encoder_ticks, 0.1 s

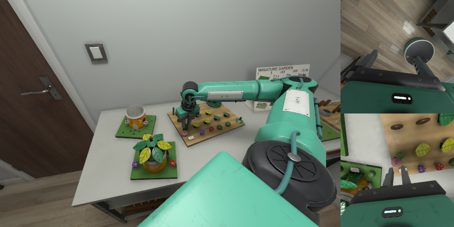R joints 83 81 -92 125 -96 84 -121, 430 -402 99, 0 0 -100, -25 -97 0, 22. L joints 31 114 -19 121 115 -91 21, 359 502 314, 0 0 -100, 0 -100 0, 110. Torso joints 603. Base. Head -38 42. Camera 119 -51 600, 58 -46 -67, -61 -79 0
2995,2973,1001,3469,957,2998,666,22,2399,3349,1833,3426,3357,1014,2285,110,603,0,0,2048,1616,2527

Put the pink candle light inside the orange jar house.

2991,2971,999,3467,953,2994,667,22,2399,3349,1833,3426,3357,1014,2285,110,603,0,0,2048,1617,2527
